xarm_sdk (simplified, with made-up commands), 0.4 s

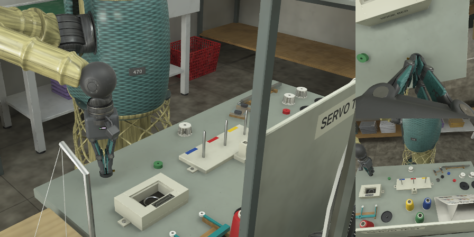R 643 -223 55, 1 0 -100, -13 -99 0, 4. Camera 1599 -402 675, -83 33 -45, 36 93 1
arm.set_servo_cartesian([642.6, -222.5, 55.5, -179.7, -0.3, -7.5])
arm.set_gripper_position(27)

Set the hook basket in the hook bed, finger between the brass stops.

arm.set_servo_cartesian([699.8, -187.5, 92.5, -179.7, -0.1, -33.7])
arm.set_gripper_position(0)
